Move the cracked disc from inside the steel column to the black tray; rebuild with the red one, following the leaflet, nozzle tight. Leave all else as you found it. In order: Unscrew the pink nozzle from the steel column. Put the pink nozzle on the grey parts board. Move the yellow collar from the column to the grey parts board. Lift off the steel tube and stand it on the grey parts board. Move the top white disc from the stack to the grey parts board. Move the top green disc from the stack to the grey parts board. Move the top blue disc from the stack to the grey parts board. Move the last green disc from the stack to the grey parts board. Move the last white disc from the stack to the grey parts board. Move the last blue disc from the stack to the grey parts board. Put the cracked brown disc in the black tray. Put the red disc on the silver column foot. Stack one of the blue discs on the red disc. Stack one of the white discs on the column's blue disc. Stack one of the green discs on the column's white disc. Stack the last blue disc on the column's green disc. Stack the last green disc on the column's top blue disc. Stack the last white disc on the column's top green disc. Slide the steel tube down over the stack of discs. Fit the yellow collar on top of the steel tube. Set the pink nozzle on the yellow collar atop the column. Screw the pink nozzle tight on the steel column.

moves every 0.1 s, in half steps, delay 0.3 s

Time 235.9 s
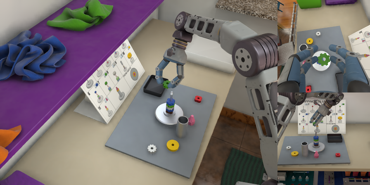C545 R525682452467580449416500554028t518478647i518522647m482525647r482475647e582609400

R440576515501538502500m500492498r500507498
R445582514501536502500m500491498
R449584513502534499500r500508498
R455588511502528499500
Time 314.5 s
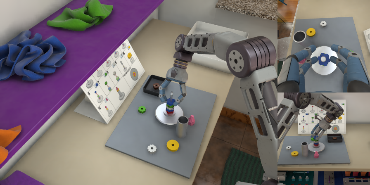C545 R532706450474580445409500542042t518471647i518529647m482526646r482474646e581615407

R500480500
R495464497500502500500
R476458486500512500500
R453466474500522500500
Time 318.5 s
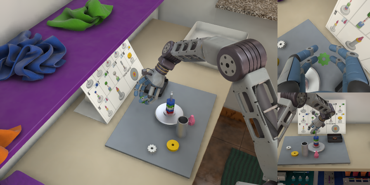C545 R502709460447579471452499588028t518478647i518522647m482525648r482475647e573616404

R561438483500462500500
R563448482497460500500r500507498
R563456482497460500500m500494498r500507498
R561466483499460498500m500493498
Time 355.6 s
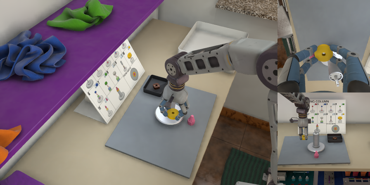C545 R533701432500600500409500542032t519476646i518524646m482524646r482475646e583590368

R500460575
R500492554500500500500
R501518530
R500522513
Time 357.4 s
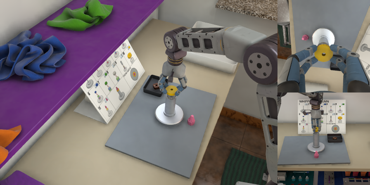C545 R533692453500600500402500522032t519476646i518524646m482524646r482476646e581596380

R500514500497498500500
hold
hold
R502506499500514500500
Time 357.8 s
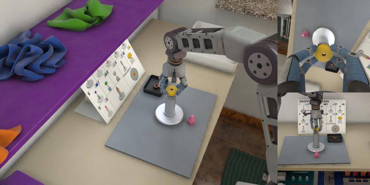C545 R533692454500600501400500508032t519476646i518524646m482524646r482476646e581596380

R502498499500526500500
R500496500500532500500
R500492500500534500500
R500492500500534500500
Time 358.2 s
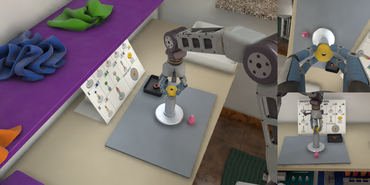C545 R533692454500600500401500511032t519476646i518524646m482524646r482476646e581596380

R500494500502530499500
R500498500500518500500
R500498500500508500500
Ri500483495m500484495
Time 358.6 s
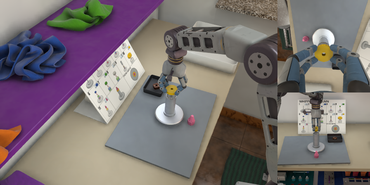C545 R533691453500600500406500534032t519476646i518524646m482524646r482476646e581596380

hold
hold
R500504500
R500506500500496500500
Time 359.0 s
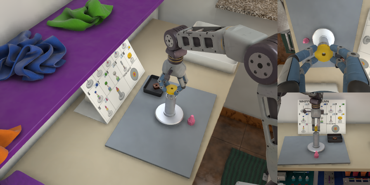C545 R533690453500600500410500543032t519476646i518524646m482524646r482476646e581595379

R502508499500486500500
R502508499500474500500
R500508500500468500500
R500508500500468500500
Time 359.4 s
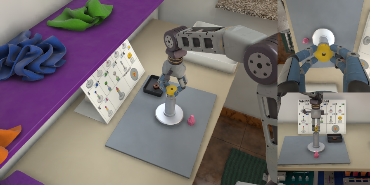C545 R533691453500600500409500540032t519476646i518524646m482524646r482476646e581596380

R500510500500468500500
R500514500500470500500
R500514500500480500500
hold
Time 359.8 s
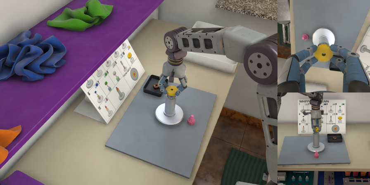C545 R533692453500600500402500519032t519476646i518524646m482524646r482476646e581596380

hold
R500506500499514498500
R500498500499526498500
R500496500500532500500
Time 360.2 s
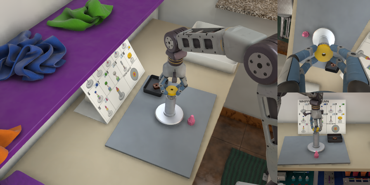C545 R533692453500600500400500507032t519476646i518524646m482524646r482476646e581596380

R500492500501534502500
R500492500500534500500
R500494500500530500500
R500498500500518500500
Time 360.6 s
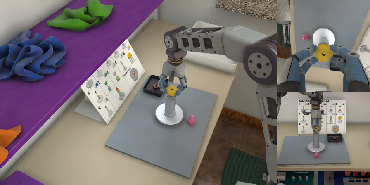C545 R533691453500600500403500525032t519476646i518524646m482524646r482476646e581596380

R500498500500508500500
hold
hold
R498502501
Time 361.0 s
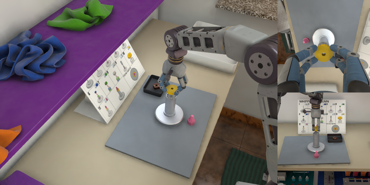C545 R533690453500600500409500542032t519476646i518524646m482524646r482476646e581595379

R496506501500498500500
R496508501500486500500
R498508501500474500500
R500508500500468500500
R500508500500468500500
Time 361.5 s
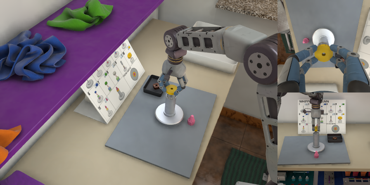C545 R533691454500600500409500542032t519476646i518524646m482524646r482476646e581596380

R500510500500468500500
R502514499500468500500
R502514499500480500500
Ri501484496m501484495r501516495
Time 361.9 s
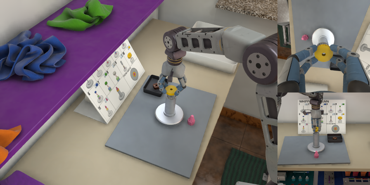C545 R532692454500600500403500522032t519476646i518524646m482524646r482476646e581596380

hold
hold
R500506500499512498500
R500498500499526498500
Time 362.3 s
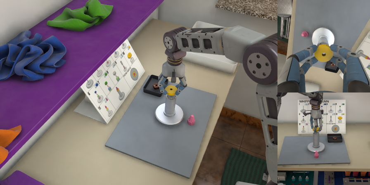C545 R532692454500600501400500508032t519477646i518524646m482524646r482476646e581596380

R500496500500532500500i501483495m501484495r501516495
R500492500501534502500
R500492500500534500500
R500494500500530500500
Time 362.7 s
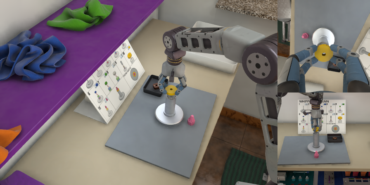C545 R533692454501600500402501519032t519476646i518524647m482524646r482476646e580596380

R500498500500518500500
R500498500500508500500
R500500500
hold
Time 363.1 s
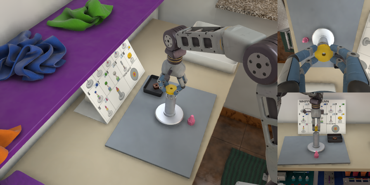C545 R532691454500600500409500541032t519476646i518524647m482524646r482476646e581596380

Ri501483495m501484495r501516496
hold
hold
R505502496i501483495m501484495r501516495
R509504495500498500500
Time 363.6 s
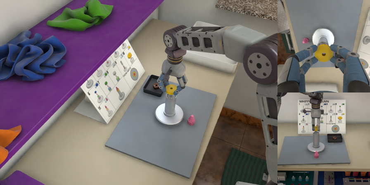C545 R533690454500600500409500542032t519476646i518524647m482524646r482476646e581596380

R507506496500486500500
R503510500500474500500
R500510500500468500500
R500508500500468500500i501483495m501484495r501516495
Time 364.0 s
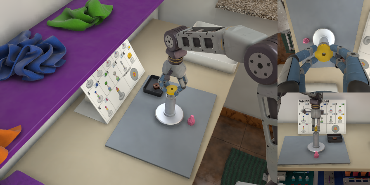C545 R533691453500600500409500542032t519476646i518524646m482524646r482476646e581595379

R500510500500468500500i501483495m501484495r501516495
R500514500498470501500i501483495m501484495r501516495
R500514500497480500500i501484495m501484495r501516495
R500512500499492498500i501484496m501484496r501516495
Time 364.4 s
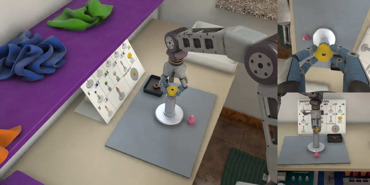C545 R534692453500600500402500522032t519476646i518524646m482524646r482476646e581595379

Ri501484496m501485496r501516495
R500512497i501484496m501485496r501517495
R500512497500502500500i501484496m501485496r501517495
R502506499500514500500i501484496m501485496r501516495
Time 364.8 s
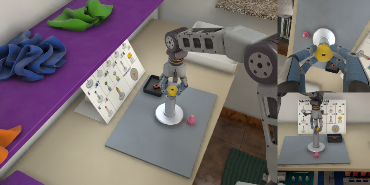C545 R534692453500600500400500507032t519476646i518524646m482524646r482475646e581596380

R502498499499526498500i501484496m501484496r501516495
R500496500499532498500i501484495m501484495r501516495
R500492500500534500500i501483495m501484495r501516495
R500492500500534500500i501483495m501484495r501516495
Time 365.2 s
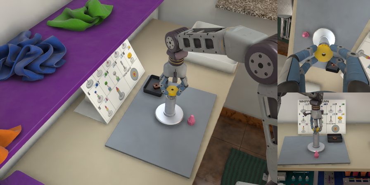C545 R534692453499600500401499511032t519476646i518524646m482524646r482476646e582595379

R500494500502530499500i501483495m501484495r501516495
R498498501502518499500i501483495m501484495r501516495
Ri501483495m501484495r501516495
R500500500i502483495m501484495r501516495
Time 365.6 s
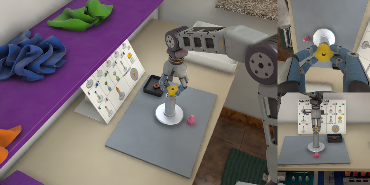C545 R534691453500600500406500534032t519476646i518524647m482524646r482476646e582595379

Ri502483495m502484495r502516495
Ri502483495m502484495r502516495
Ri502483495m502484495r502516495
Ri502483495m502484495r502516495
R497502500i502483495m502484495r502516495
R492506499i502483495m502484495r502516495
R494508499498488501500i502483495m502484495r502516495
R497508500498474501500i502483495m502484495r502516495
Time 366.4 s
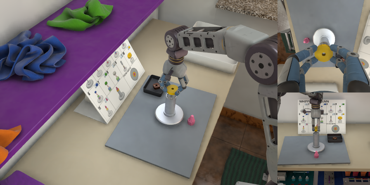C545 R534690453500600500409500542032t519476646i518524647m482524646r482476646e582595379

R500508500500468500500i502483495m502484495r502516495
R500508500500468500500i502483495m502484495r502516495
R500510500500468500500t499510497i502483495m502484495r502516495
R500514500500470500500i502483495m502484495r502516495
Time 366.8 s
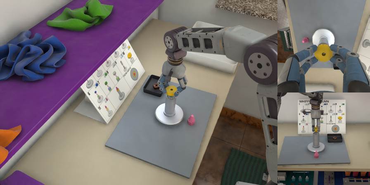C545 R533692453500600500406500534032t519476646i518524647m482524646r482476646e581596380

R500514500500480500500i502483495m502484495r502516495
Ri502483495m502484495r502516496
Ri502483495m502484495r502516496
Ri502483495m502484495r502516496
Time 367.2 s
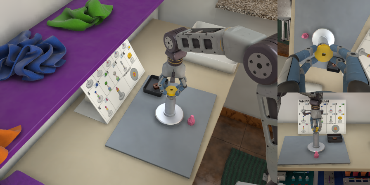C545 R533692453500600500401500514032t519476646i518524647m482524646r482476646e581596380

R500512500i502483495m502484495r502516496
R500506500499512498500i502483495m502484495r502516496
R500498500499526498500i502483495m502484495r502516496
R500496500500532500500i502483495m502484495r502516496
R502492499501534502500i502484495m502484495r502516495
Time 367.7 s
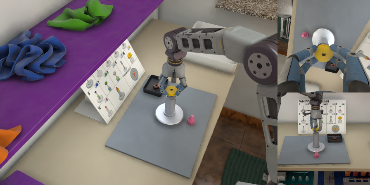C545 R533692453500600500400500508032t518476646i518524646m482524646r482476646e581596380

R500492500500534500500t500511497i502484495m502484495r502516495
R500494500500530500500i502484495m502484495r502516495
R500498500500518500500i502484495m502484495r502516495
Ri502484495m502484495r502516495
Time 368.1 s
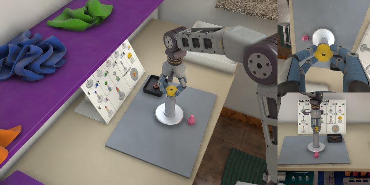C545 R533691453500600500404500528032t518476646i518524647m482524646r482475646e581596379

Ri502484495m502484495r502516495
Ri502484495m502484495r502516495
Ri502484495m502484495r502516495
Ri502484495m502484495r502516495
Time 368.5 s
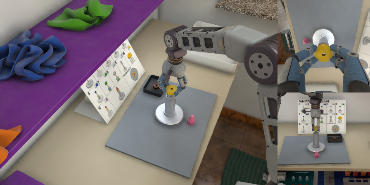C545 R533690453500600500409500542032t519476646i518524647m482524646r482475646e581595379

Ri502484495m502484495r502516495
R505504503i502484495m502484495r502516495
R511506507i502484495m502484495r502516495
R509508505500488500500i502484495m502484495r502516495
R503508500500474500500i502484495m502484495r502516495
R500508500500468500500i502484495m502485495r502516495
R500508500500468500500i502484495m502485495r502516495
R500510500500468500500i502484495m502485495r502516495
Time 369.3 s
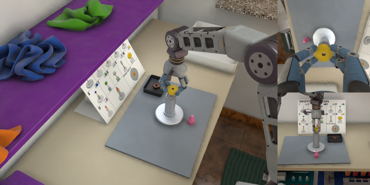C545 R534691454500600500408500539032t519476646i518524647m482524646r482475646e582596380

R500514500500470500500i502484495m502485495r502516495
R500514500499480498500i502484495m502485495r502516495
Ri502484496m502485496r502516496
Ri502484496m502485496r502516496
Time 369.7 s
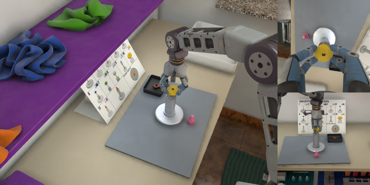C545 R534692454500600500401500516032t519476646i518524646m482524646r482475646e582596380

R502512499500500500500i502484496m502485496r502516496
Ri502484496m502485496r502517495
R502512499500502500500i502484496m502485496r502517495
R500506500500512500500i502484496m502485496r502517495
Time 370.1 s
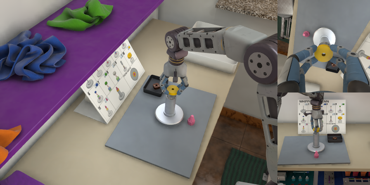C545 R534692454500600500400500508032t519476646i518524646m482524645r482475646e581596380

R500498500499526498500i502484495m502485495r502516495
R500494500499532498500i502484495m502485495r502516495
R500492500502534499500i502484495m502485495r502516495
R500492500502534499500i502484495m502485495r502516495
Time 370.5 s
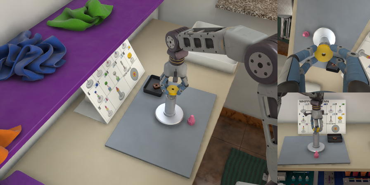C545 R534692454499600500400499509032t519476646i518524646m482524646r482476646e582596380

R499496498500530500500i502484495m502485495r502516495
R500498500500518500500i502484495m502485495r502516495
Rt499511496i502484495m502485495r502516495
Ri502484495m502485495r502516495
